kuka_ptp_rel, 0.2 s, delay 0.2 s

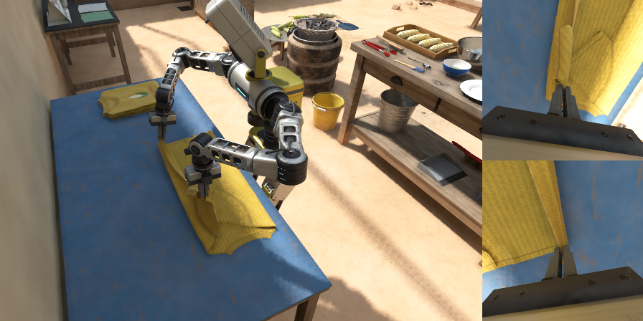R joints 77 63 -91 120 -111 76 -30, 406 -246 876, 20 1 -98, 98 1 20, 5. L joints 105 64 -106 122 -88 83 -33, 379 254 957, 5 0 -100, -100 -1 -5, 4. Torso joints 405. Base. Camera 605 1036 1795, -32 -69 -65, -90 43 0

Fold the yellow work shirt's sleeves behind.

R: PTP_REL {A1 -0.92, A2 1.05, A3 -0.42, A4 1.72, A5 -1.78, A6 -0.87, A7 1.10}
R: GRIP(6.5)
L: PTP_REL {A1 -1.33, A2 2.02, A3 -0.78, A4 3.70, A5 -2.36, A6 -0.88, A7 1.96}
L: GRIP(5.6)
